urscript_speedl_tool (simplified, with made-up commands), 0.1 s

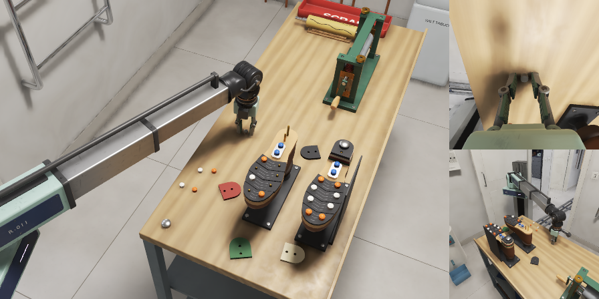R 56 1192 1131, 0 100 0, 96 0 -27, 29. Base. Camera 1210, -1 75 66, 100 1 0

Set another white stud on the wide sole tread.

speedl(in_tool([0.000, 0.000, 0.000, 0.00, 0.00, 0.00]), a=5)
rq_move(255)
set_base([0.000, 0.000, 0.00])
